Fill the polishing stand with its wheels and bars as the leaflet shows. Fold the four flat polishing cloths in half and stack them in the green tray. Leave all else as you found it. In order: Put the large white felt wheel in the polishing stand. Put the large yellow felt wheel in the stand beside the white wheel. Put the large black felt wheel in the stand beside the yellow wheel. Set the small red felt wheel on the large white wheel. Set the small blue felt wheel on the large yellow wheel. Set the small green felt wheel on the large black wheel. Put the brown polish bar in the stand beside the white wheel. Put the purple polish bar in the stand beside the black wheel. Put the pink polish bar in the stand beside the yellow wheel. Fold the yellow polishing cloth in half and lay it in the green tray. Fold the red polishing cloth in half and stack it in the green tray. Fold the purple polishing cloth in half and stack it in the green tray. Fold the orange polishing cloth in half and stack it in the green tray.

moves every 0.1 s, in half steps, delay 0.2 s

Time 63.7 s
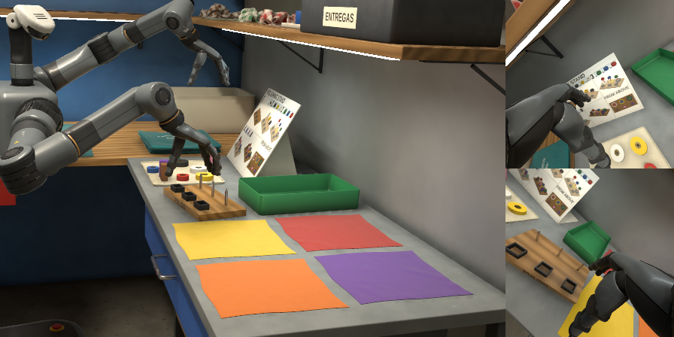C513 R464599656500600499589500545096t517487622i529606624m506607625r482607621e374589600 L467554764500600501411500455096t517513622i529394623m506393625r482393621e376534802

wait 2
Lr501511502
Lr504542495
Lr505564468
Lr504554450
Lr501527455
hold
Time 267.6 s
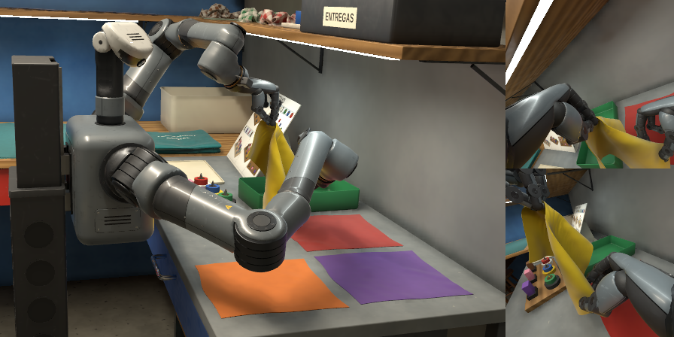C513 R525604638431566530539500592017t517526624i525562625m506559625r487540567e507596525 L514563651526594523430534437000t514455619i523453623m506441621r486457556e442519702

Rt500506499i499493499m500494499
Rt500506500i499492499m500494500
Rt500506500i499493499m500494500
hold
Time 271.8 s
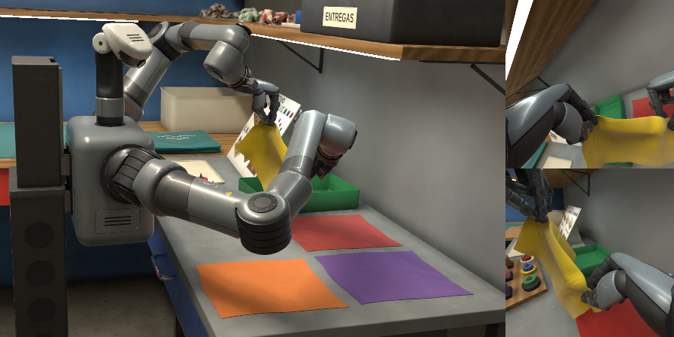C513 R535596637453583530545493589000t516535624i524550625m506549626r486543557e509588524 L513565659518595525433531433000t514455619i523453623m506441621r486457556e441521705

R517484510496504483500 L500510518500494502500
R519486512498504484500 L500512516500494502500
R519484512498502482500 L500512514498496502500
R516484514496502481500 L500514516498496500500
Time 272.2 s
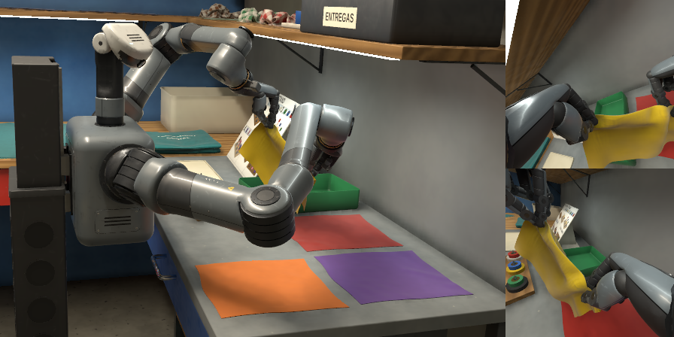C513 R539592639465589530547489588000t516535624i524550625m506549625r486543557e510585526 L513567663516595526435530430000t514455619i523453623m506441621r486457556e441522707

R516486518496502481500 L500514518498494500500e495500507
R516488522498502482500 L500516520498494500500
R517488522498502482500 L502516520496494498500
R517488526498502482500 L501518522496496498500
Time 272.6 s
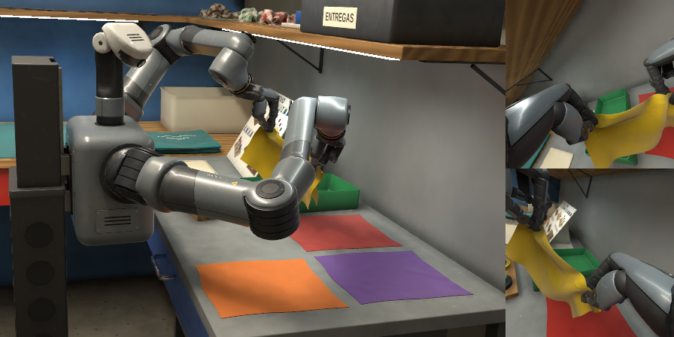C513 R543589642478593528546485587000t516535624i524550625m506549625r486543557e512583529 L513570666515596525438528427000t514455619i523453623m506441621r486457556e440523709

R515490530498502480500 L501518524496496498500
R514490534498502480500 L499518524495494495500
R514490536498502480500 L499518524495494495500
R514490538498502480500 L501520526495494495500
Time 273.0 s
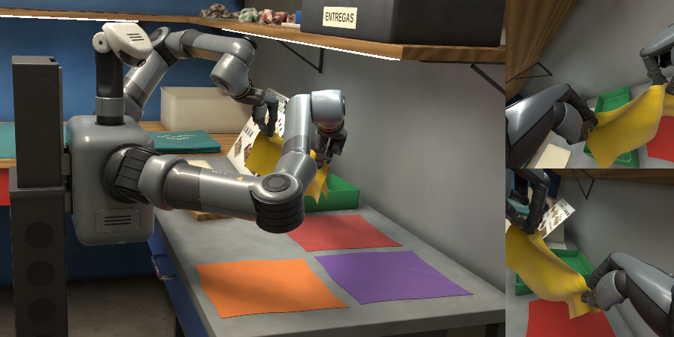C513 R547587648490596527545480587000t516535624i524550625m506549625r486543557e515581534 L513574670516596523440528425000t514455619i523453623m506441621r486457556e438525712

R511492542498500480500 L501522528495494493500
R511494544499500478500 L501522528493494493500
R513494544501502478500 L501522528493494493500
R511496540500502480500 L501520524495494493500
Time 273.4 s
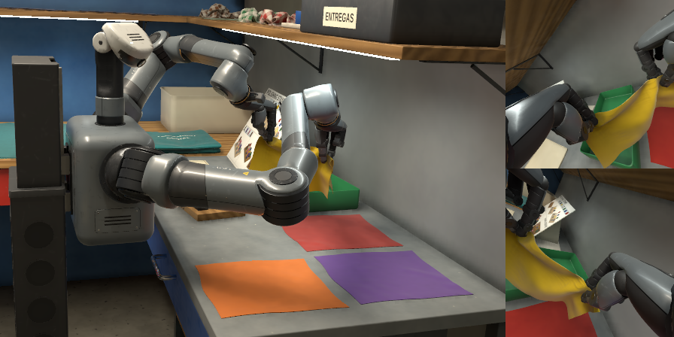C513 R551585657506596526541474587000t516535624i524550625m506549625r486543557e518580541 L513579677519596519446527420000t514455619i523454623m506441621r486457556e436528716

R508498535500500484500 L502518520497494494500
R507496527501500488500 L502514514497496494500
R504498519501500490500 L501508510497498496500
R501500510 L501504506
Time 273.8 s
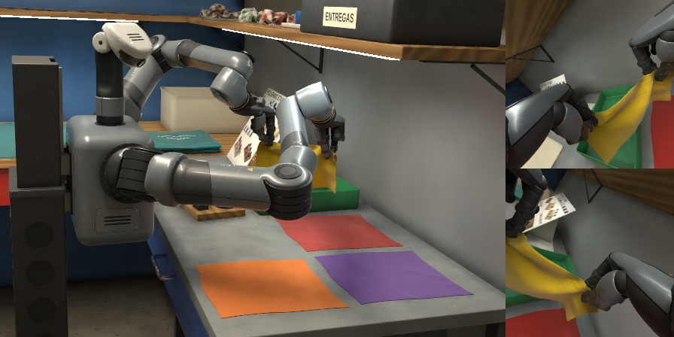C513 R553584666519595526538469587000t516535624i524550625m506549625r486543557e520580549 L514583682523596516450526417000t514455619i523454623m506441621r486457556e433531720

hold
L500500500
hold
hold
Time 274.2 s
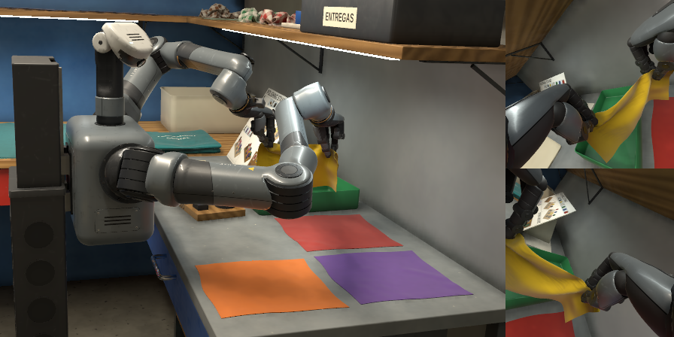C513 R554584668523594526537467587000t516535624i524550625m506549625r486543557e520580551 L514584683525596515451526417000t514455619i523454623m506441621r486457556e432532721

hold
hold
hold
hold
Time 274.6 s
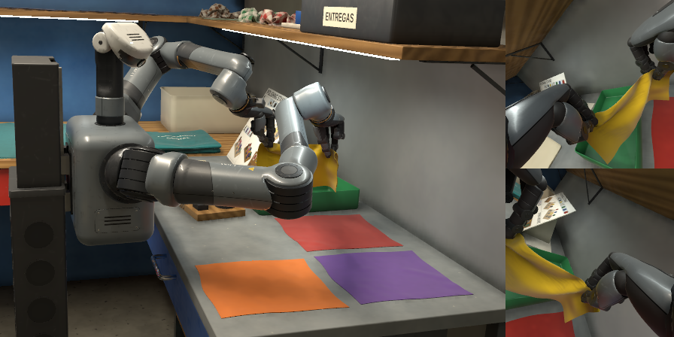C513 R554584667523594526537467587000t516535624i524550625m506549625r486543557e520580551 L514584683525596515451526417000t514455619i523454623m506441621r486457556e432532721

hold
hold
hold
R501502508 L500500504500498498500
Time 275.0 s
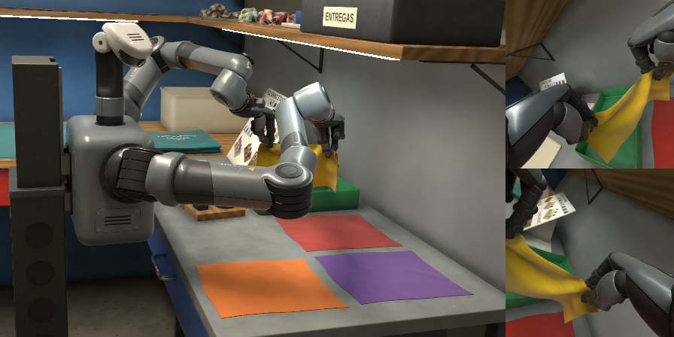C513 R554584667523594526537467587000t516535624i524550625m506549625r486543557e520580551 L514584683525596515451526417000t514455619i523454623m506441621r486457556e432532721

R504502519500498498500 L499500510500494498500
R505502529498494496500 L496502516498492496500
R504502537499492494500 L498502520498492496500
R503502541501490494500 L497504522498490496500
R505502543503490494500 L497504524501490494500
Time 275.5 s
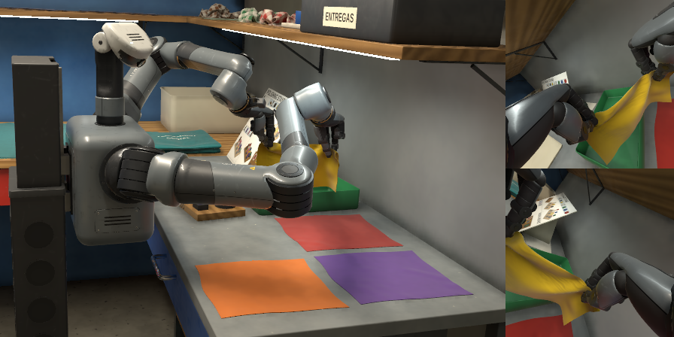C513 R554584671523594526535467588000t516535624i524550625m506549625r486543557e521580554 L514584685526595516455526415000t514455619i523454623m506441621r486457556e432532722

R505502545503490494500 L497502522501490494500
R505504545501490494500 L497502522501490494500
R503504545501490492500 L497502524500488496500
R503502545503492492500 L499502524498488496500
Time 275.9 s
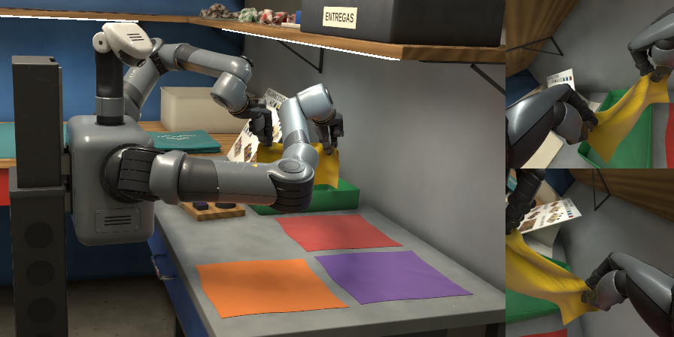C513 R555585680525592529526465590000t516535624i524549625m506549625r486543557e522580562 L513585690528594518462528412000t514455619i523454623m506441621r486457556e430533723

R505502545503492494500 L499502522499490494500e492500501
R503502545501490494500e499490538 L499502522501490494500
R501502544501490494500e497490538 L499502522501490494500
R503502545503490494500e496498538 L499502522500490496500
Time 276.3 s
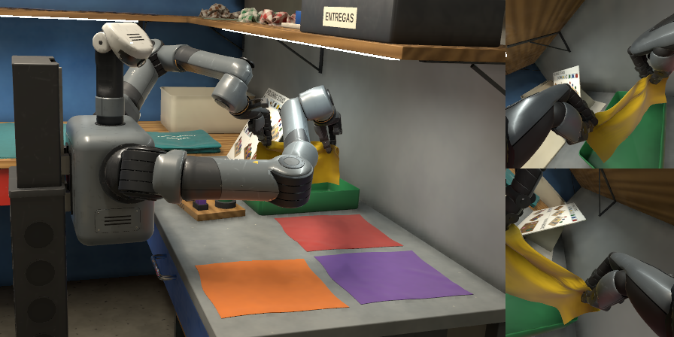C513 R556586690527591531519463591000t516535624i524549625m506549625r486543557e521580570 L513586695531593520471529409000t514455619i523454623m506441621r486457556e429534724

R503504545503490494500e496496538 L499504522500490496500
R503504545503492494500 L501504522501490494500
R501500544505492493500 L501502522501490494500
R501504544503490494500 L501502522503490494500
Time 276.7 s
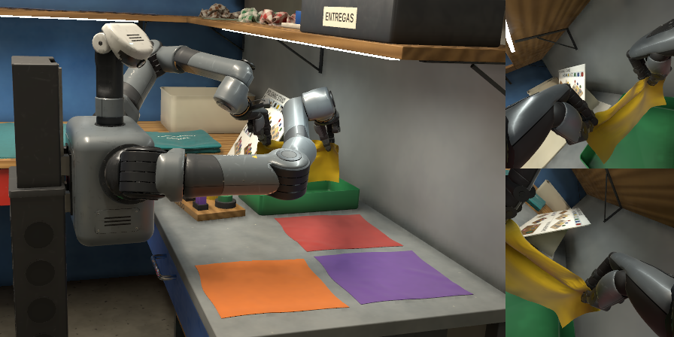C513 R557587700528590534510462592000t516535624i524549625m506549625r486543557e520578579 L513586700532592522479530407000t513455619i523454623m506441621r486457556e428535725

R501504544503490494500 L502502520503490494500
R501502544503490494500 L502504520500490496500
R501504544503490494500 L501504522500490496500
R499502544505492495500 L503502523501490494500
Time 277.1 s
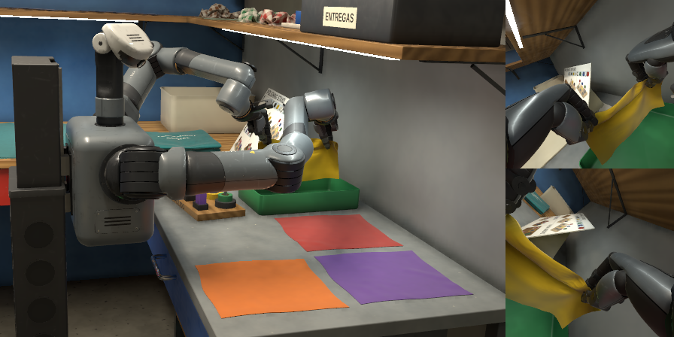C513 R557587710530588538502460591000t516535624i524549625m506549625r486543557e518578588 L513587705535590526487532406000t513455619i523454623m506441621r486457556e428536725

R499502544505492495500 L503502523503490494500
R499502542503490494500 L504502521503490494500
R499502540503492494500 L504502519500490496500
R500502534503494494500 L502502516500492496500
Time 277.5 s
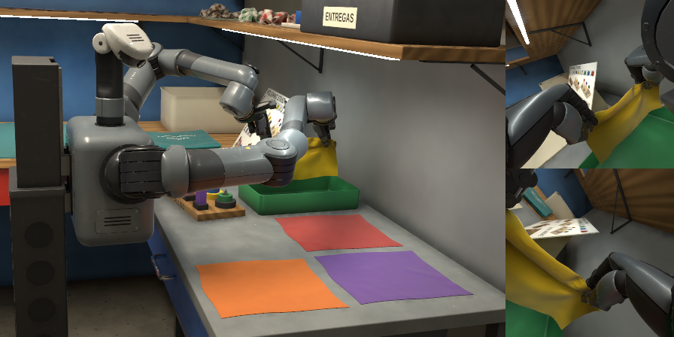C513 R557588720530585542494458590000t516535624i524549625m506549625r486543557e514577597 L514587710536589529495533406000t513455619i523454623m506441621r486457556e428537726

R499502526502494496500 L501502512502494498500
R500500518502496498500 L501500508502496498500
R499500508 L502500504
hold
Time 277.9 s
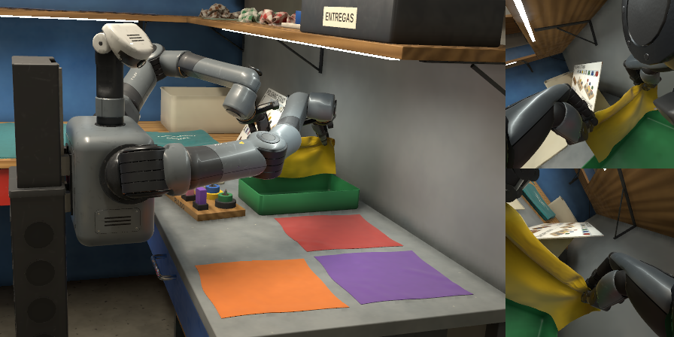C513 R557588728531584545487457589000t516535624i524549625m506549625r486543557e509575606 L515588714536587532502534406000t513455619i523454623m506441621r486457556e429537726

hold
hold
hold
hold
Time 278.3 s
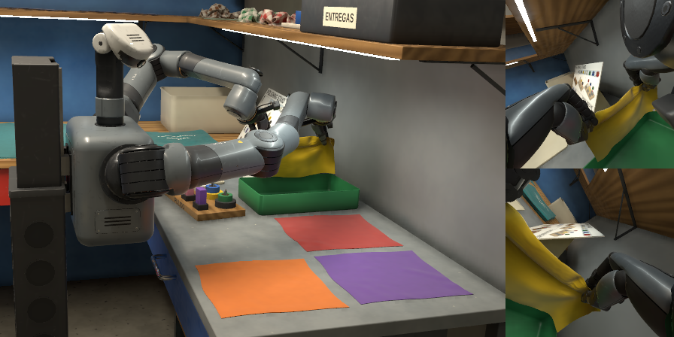C513 R557588729531583546487456589000t516535624i524549625m506549625r486543557e508575608 L515588714537587533503535406000t513455619i523454623m506441621r486457556e429537726

hold
hold
hold
hold
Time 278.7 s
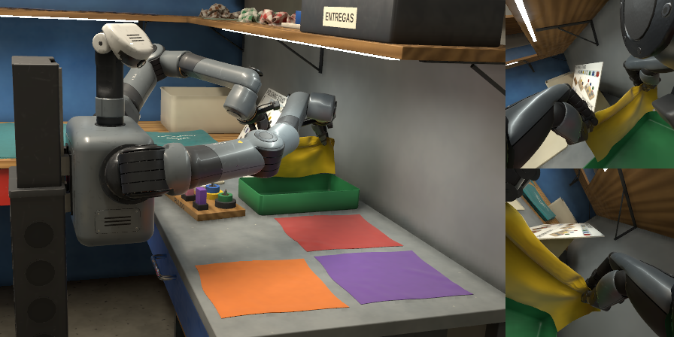C513 R557588729531583546487456589000t516535624i524549625m506549625r486543557e508575608 L515588714537587533503535406000t513455619i523454623m506441621r486457556e429537726

hold
R494500499 L495502495498498500500
R488502497498498500500 L489504493
R485506494496500500500 L485506494498500502500
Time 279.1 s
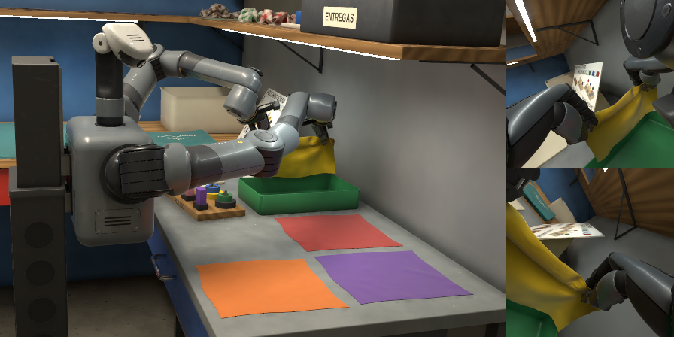C513 R557588729531583546487456589000t516535624i524549625m506549625r486543557e508575608 L515588714537587533503534406000t513455619i523454623m506441621r486457556e429537726

R485510494496500498500 L484510496496502502500
R488514497496500498500 L488514497
R494518497496500500500 L494516497496500502500
R498520498496502500500 L498520498496500502500
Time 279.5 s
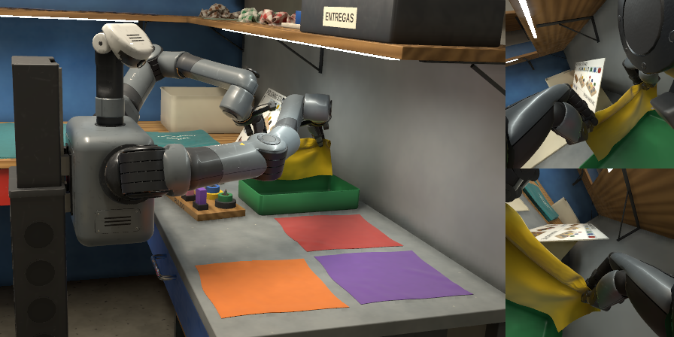C513 R554590728532584544486459590000t516535624i524549625m506549625r486543557e510576605 L512590713536588531503532405000t513455619i523454623m506441621r486457556e427538727

R500524498494502499500e500500500 L498526498496500500500
R498526500494500499500e500498502 L498528498496500500500
R498528500496500500500 L498530498496502502500
R500530498496502500500 L498528498496502502500
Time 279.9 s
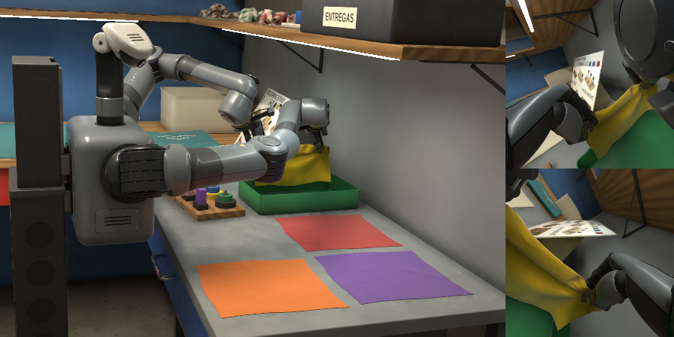C513 R553595727532586540487462592000t516535624i524549625m506549625r486543557e510577605 L511595712536589528503529404000t513455619i523454623m506441621r486457556e427539728

R500526498494502499500 L500526498
R500524496494500499500 L500524496496500500500
R503522492496500500500 L501520492
R505520489496500500500 L503518488496502502500e513496493
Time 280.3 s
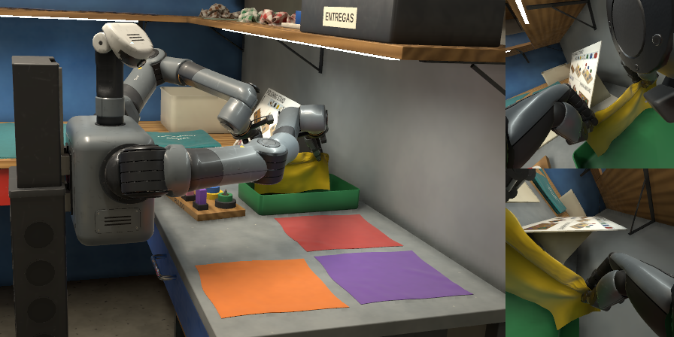C513 R553601727533587537487466593000t516535624i524549625m506549625r486543557e510579605 L511601712536590526502527404000t513455619i523454623m506441621r486457556e428540728

R506516485496500500500 L504518484
R504512486 L504514486
R501510490498502500500 L501510490498500500500
R500506496 L501504494
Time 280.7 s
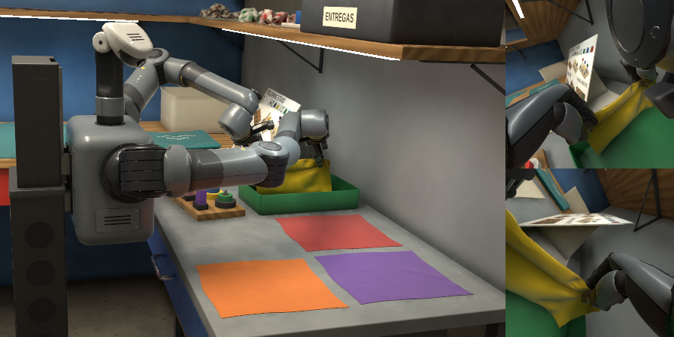C513 R554605724533588534487468594000t517535624i524549625m506549625r486543557e511580604 L512605709535591523501525403000t513455619i523454623m506441621r486457556e431540728

hold
hold
hold
hold
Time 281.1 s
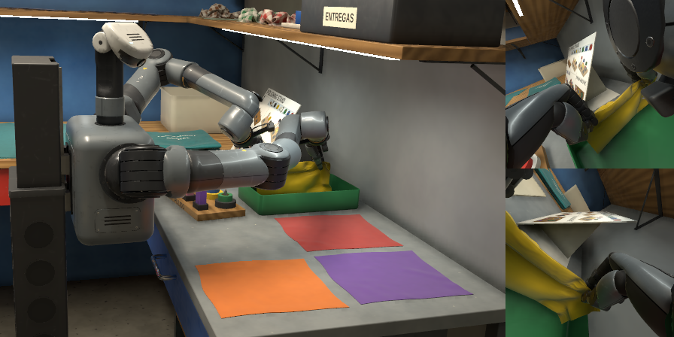C513 R555606724534588533488469594000t517535624i524550625m506549625r486543557e511581602 L512606708536591523501524403000t513455619i523454623m506441621r486457556e433541727

hold
hold
hold
L500500500
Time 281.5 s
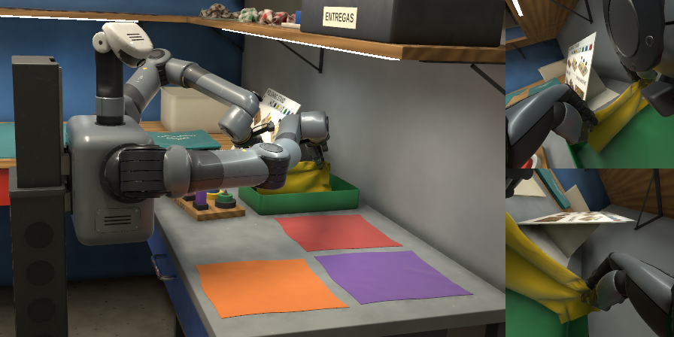C513 R555606724534588533488469594000t517535624i524550625m506549625r486543557e511581602 L512606708536591523501524403000t513455619i523454623m506441621r486457556e432541727

hold
hold
hold
hold
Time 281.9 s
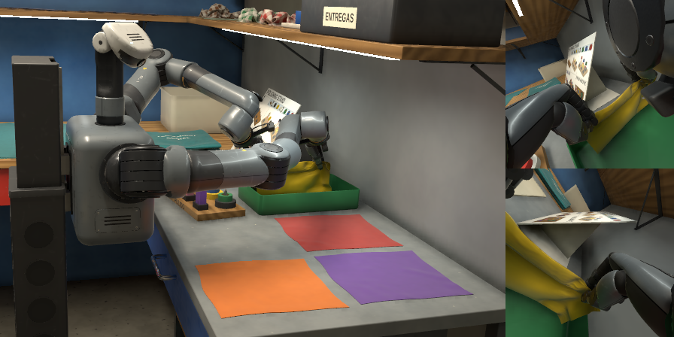C513 R555606724534588533488469594000t517535624i524550625m506549625r486543557e511581602 L512606708536591523501524403000t513455619i523454623m506441621r486457556e432541727

R501494492 L503498494
R504490482498498500500 L505498489
R507490477496500502500 L506498481498500502500
R507492475496500502500 L507500475
R509494475496500500500 L507502475498502500500
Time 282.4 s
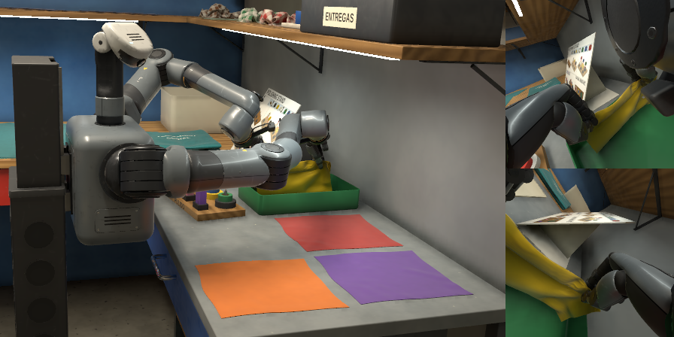C513 R555605722534588533487470594000t517535624i524550625m506549625r486543557e512581601 L512606707536591523501524403000t513455619i523454623m506441621r486457556e434540727

R507500475496500500500 L507504475496502500500
R507506475496502500500 L507506475
R507512475496500500500 L507510475498500502500
R509518475496500500500 L507514477496500502500
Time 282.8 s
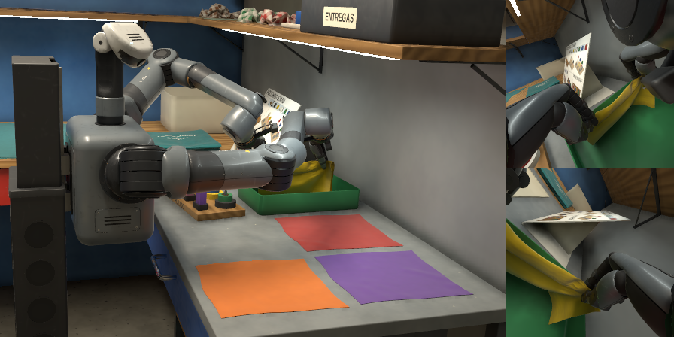C513 R556604717534589530488472595000t517535624i524550625m506549625r486543557e515580597 L514606702535591521500522402000t513455619i523454623m506441621r486457556e438540725

R509520477496500500500 L507516477
R507520479496502500500 L505518478498502500500
R506520481496502500500 L505518478498502500500
R504522480496500500500 L504518480496500500500
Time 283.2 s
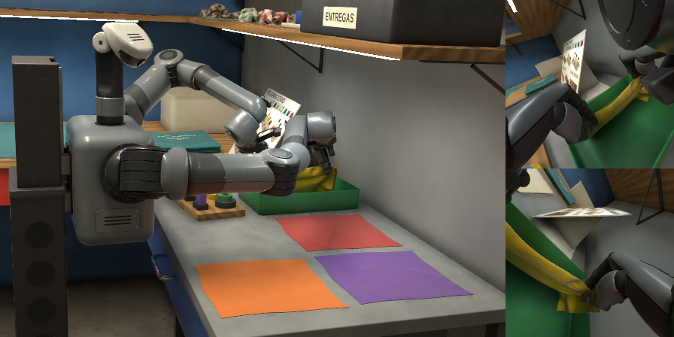C513 R558608711534590527488475596000t517535624i524550625m506549625r486543557e516582592 L516609696535592518500519402000t513455619i523454623m506441621r486457556e443540723

R506522481496500500500 L504518480496500500500
R506524483 L504520482
R506526483496500500500 L504520482498502502500
R506526485496500500500 L504522484496502502500
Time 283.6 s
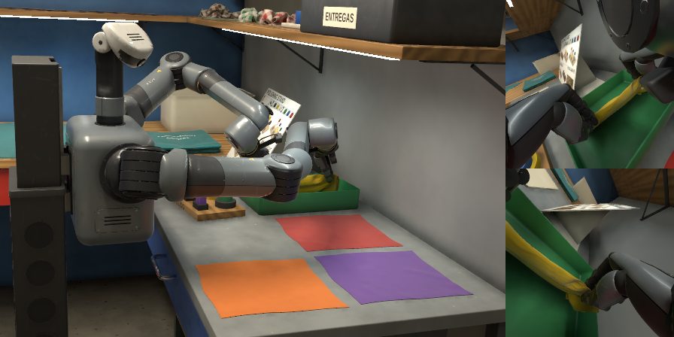C513 R560613707535590525489478597000t517535624i524550625m506549625r486543557e518584588 L517614692535592516499517402000t513455619i523454623m506441621r486457556e447542721

R504524486496502500500e503502490 L504522484
R503522488496502500500 L504522486498500500500
R503518490 L503520490498500500500
R503518492498500500500 L501516492
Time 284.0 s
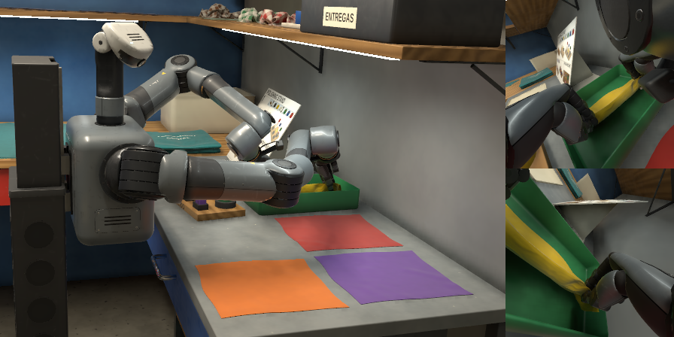C513 R561618703535591522489480597000t517535624i524550625m506549625r486543557e518586586 L518618688535593514498515401000t513455619i523454623m506441621r486457556e451544719

R501512494498500500500 L500512496498500502500
L500506498
hold
R500500500
